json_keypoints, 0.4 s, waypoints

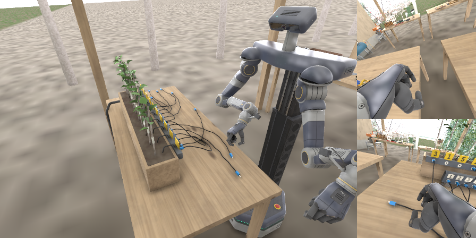R 346 72 107, 18 46 -87, 98 -14 13, 15, tips 17 26 107, 17 69 108, 7 43 74, -10 40 66, -21 40 59. L 424 540 222, 10 -28 -96, -94 -34 0, 15, tips 17 -26 107, 17 -68 107, 6 -44 74, -10 -40 66, -22 -39 60. Base. Camera 948 721 854, -31 -78 -55, -92 39 -5
{"right": {"points": [324.0, 17.1, 211.9, 328.2, 74.6, 105.2, 363.1, 69.5, 109.7], "thumb": [17.0, 25.6, 106.6], "index": [17.1, 68.9, 107.6], "middle": [6.5, 43.2, 74.3], "ring": [-9.6, 40.2, 65.7], "little": [-21.4, 39.6, 59.4]}, "left": {"points": [412.1, 573.5, 336.4, 407.7, 534.2, 221.7, 441.0, 546.3, 221.8], "thumb": [17.3, -25.5, 106.7], "index": [17.3, -68.3, 107.4], "middle": [6.4, -43.6, 73.9], "ring": [-9.6, -40.2, 65.6], "little": [-21.5, -39.2, 59.5]}, "base": [0.0, 0.0, 0.000]}

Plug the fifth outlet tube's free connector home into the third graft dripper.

{"right": {"points": [305.9, -36.7, 160.7, 300.4, 12.9, 50.1, 335.4, 4.0, 50.3], "thumb": [17.2, 25.3, 107.4], "index": [17.1, 68.7, 107.7], "middle": [6.5, 43.2, 74.4], "ring": [-10.4, 40.2, 65.3], "little": [-21.3, 39.1, 59.2]}, "left": {"points": [412.1, 573.5, 336.5, 407.8, 534.3, 221.8, 440.9, 546.3, 221.9], "index": [17.3, -68.4, 107.3], "middle": [6.5, -43.7, 73.8], "ring": [-9.6, -40.1, 65.1], "little": [-21.3, -38.8, 59.3]}, "base": [0.1, 0.0, 0.000]}
